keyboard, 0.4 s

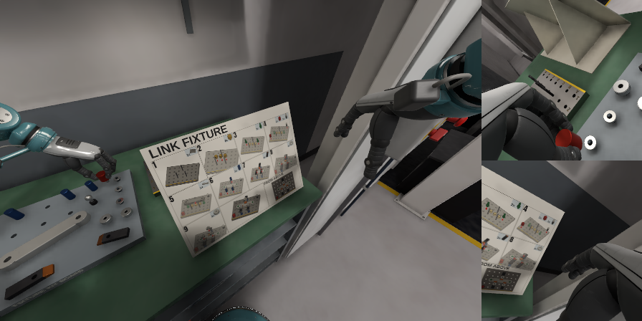R 217 199 237, 0 100 0, 3 0 100, 96, tips 15 -12 123, 21 106 124, 4 106 125. L -426 373 324, 0 100 0, -94 0 -34, 19, tips 15 -28 124, 22 -62 126, 4 -61 126. Base. Camera 477, 0 69 72, 100 0 0

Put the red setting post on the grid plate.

L> d96 f6 w15 q2 x15
